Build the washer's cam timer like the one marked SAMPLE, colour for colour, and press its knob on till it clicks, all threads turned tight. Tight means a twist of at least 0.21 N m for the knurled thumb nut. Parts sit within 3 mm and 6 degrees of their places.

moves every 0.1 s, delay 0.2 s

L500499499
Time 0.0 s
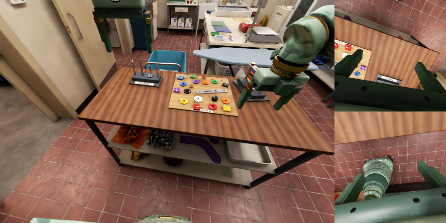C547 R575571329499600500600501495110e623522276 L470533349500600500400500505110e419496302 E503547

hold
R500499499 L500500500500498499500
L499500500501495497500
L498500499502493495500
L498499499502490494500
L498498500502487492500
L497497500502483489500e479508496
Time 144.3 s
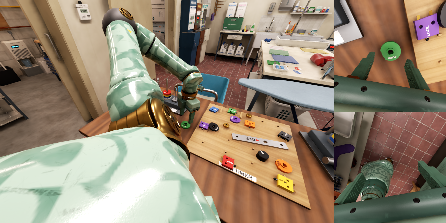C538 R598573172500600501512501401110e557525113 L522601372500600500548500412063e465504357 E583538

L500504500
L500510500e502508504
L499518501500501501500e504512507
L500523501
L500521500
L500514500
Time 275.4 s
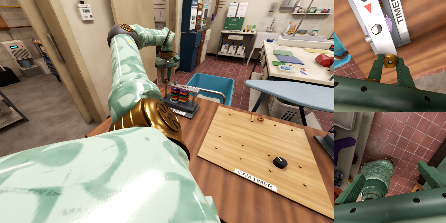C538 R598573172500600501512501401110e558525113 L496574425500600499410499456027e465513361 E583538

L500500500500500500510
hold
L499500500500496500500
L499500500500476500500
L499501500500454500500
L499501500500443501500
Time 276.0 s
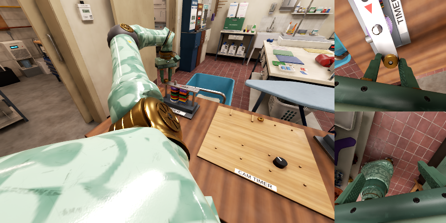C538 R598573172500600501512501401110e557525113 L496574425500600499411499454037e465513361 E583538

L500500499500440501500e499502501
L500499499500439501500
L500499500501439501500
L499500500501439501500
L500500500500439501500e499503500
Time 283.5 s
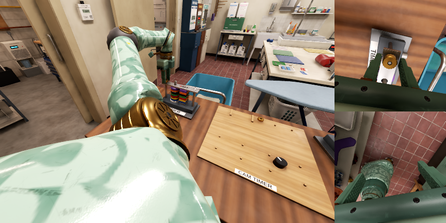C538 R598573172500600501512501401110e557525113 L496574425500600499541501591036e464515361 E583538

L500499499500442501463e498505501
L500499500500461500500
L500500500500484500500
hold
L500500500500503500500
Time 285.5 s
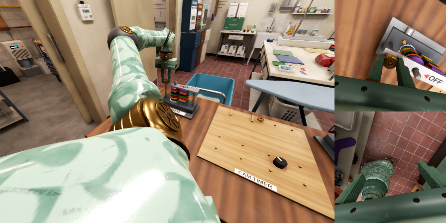C538 R598573172500600501512501401110e557525113 L496574425499600499593500463026e464514361 E583538

L499500500499561499500e500502500
L499500500499561499500
L500500500499561499500
L500500500499561499500
L500500500499561499500
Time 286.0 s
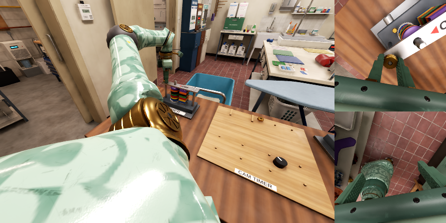C538 R598573172499600501512501401110e557525113 L496574425499600500508500400026e464513361 E583538

L499500500499561499500e499502501
L499500500499559499500
L499500500499539499500
L500500500500516500500
hold
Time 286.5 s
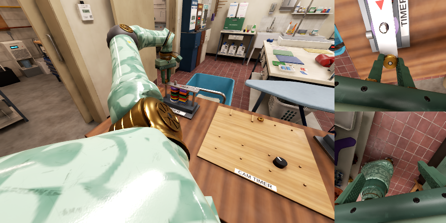C538 R598573172499600501512501401110e557525113 L496575425500600499415499447026e464513361 E583538

hold
L499500500500500500511
hold
hold
L500500500
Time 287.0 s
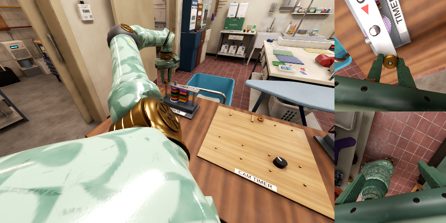C538 R598574172499600501512501401110e558525113 L496575425500600499408499460038e465513361 E583538

L500500500500489500500
L500500500500467500500
L500499500500450501500
L499499500500443501500e499502500
L500500499500442501500
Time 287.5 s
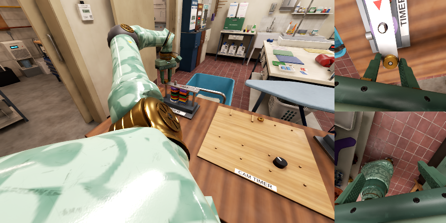C538 R598573172500600501512501401110e557525113 L496575425500600499425499434037e465513361 E583538

L500500500501442501500
L500500500501442501500
L499499500500442501500e499502500
L499499500500442501500
L500500500500443501500
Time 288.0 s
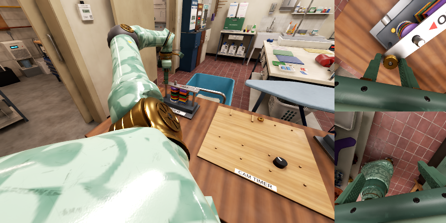C538 R598573172500600501512501401110e557525113 L496575425500600499520499402037e465513361 E583538

L500500499501443501500
L500499499501442501500e497502500
L500499500500442501500
L500500501500442501500
L500500500500442501500
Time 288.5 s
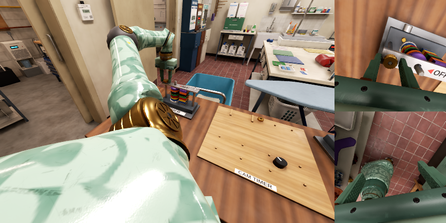C538 R598574172499600501512501401110e557525113 L496575425500600499595500468037e464514361 E583538

L500500499501442501500
L499499499501442501500e497503500
L499499500500442501500
L500500500500442500500
L500500500500442501500
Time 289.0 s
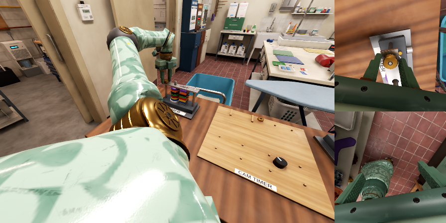C538 R598574172500600501512501401110e558525113 L496575425500600499575501567037e464514361 E583538

L500499500500442501500
L500499500500442501500e499504501
L500500500500442501500
L500500499500442501500
L499500499500453501463
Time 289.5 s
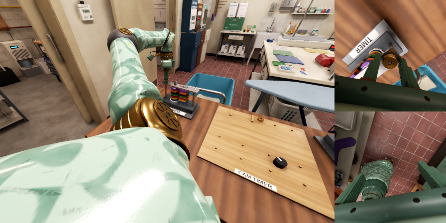C538 R598574172500600501512501401110e557525113 L496575425500600499479501598037e464515361 E583538

L499500499500475500500
L500500500
L500500500500499500500
L500500500500510500500
L500500500500532499500
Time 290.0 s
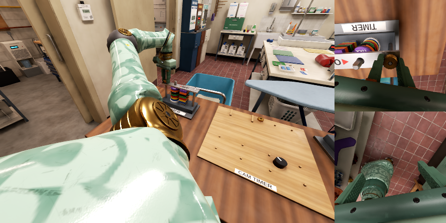C538 R598574172500600501512501401110e558525113 L496575425500600499432501573027e464516361 E583538

L500500500500549499500e500501500
L500500500500555499500
L500500500500556499500
L500500500499556499500
L500500500499556499500
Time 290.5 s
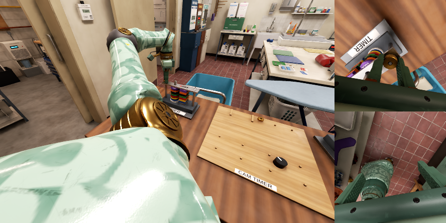C538 R598573172500600501512501401110e557525113 L496575425500600499494501600027e464515361 E583538

L500500500499556499500e500501500
L499500500499556499500
L499500500499556499500
L500500500500556499500
L500500500500556499500
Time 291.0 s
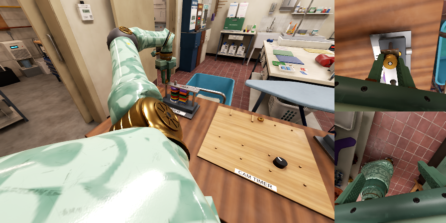C538 R598573172500600501512501401110e558525113 L496575425500600499582501557027e464515361 E583538

L500500500500556498500e499501500
L500500500500556498500
L500500500500556498500
L500500500499556498500
L500500500499556499500e500502501
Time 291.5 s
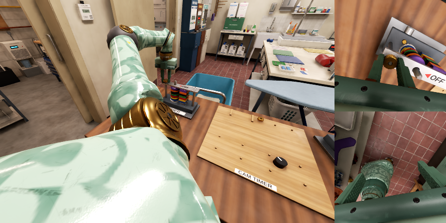C538 R598573172500600501512501401110e557525113 L496575425499600499592500460027e464514361 E583538

L500500500499556499500
L500500500499546498500
L499500500499524499500
L499500500500507499500
hold
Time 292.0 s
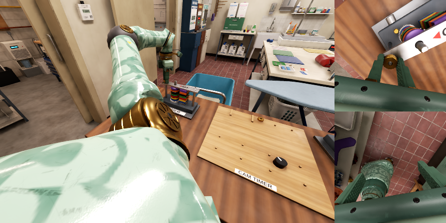C538 R598573172500600501512501401110e558525113 L496575425500600499525500403027e465513361 E583538

hold
L500500500499507500500
L500500500499514500500
L500500500500517500500
L499500500500517500500
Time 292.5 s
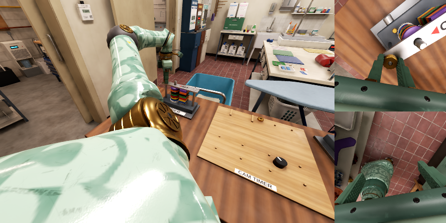C538 R598573172500600501512501401110e557525113 L496575425500600499517500401027e464513361 E583538

L499500500499518499500
L499500500499518499500
L500500500500517500500
L500500500500517500500
L500500500500518500500
